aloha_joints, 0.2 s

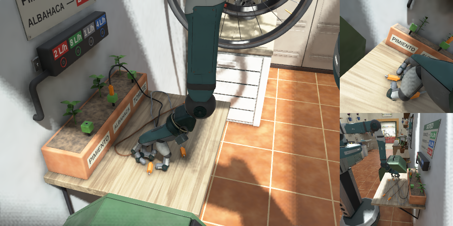R joints -18 74 105 -39 24, 530 185 2, 0 26 -97, 100 -1 0, 16, tips 17 25 106, 17 69 108, 6 43 74. Torso joints 815. Base. Camera 218 724 619, 34 -74 -58, -91 -41 -2
[-0.321, 1.300, 1.837, -0.680, 0.420, 0.17, 0.017, 0.025, 0.106, 0.017, 0.069, 0.108, 0.006, 0.043, 0.074, 0.815, 0.000, 0.000, 0.000]

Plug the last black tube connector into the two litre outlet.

[-0.326, 1.321, 1.816, -0.682, 0.423, 0.17, 0.017, 0.025, 0.106, 0.017, 0.069, 0.108, 0.006, 0.043, 0.074, 0.816, 0.000, 0.000, 0.000]
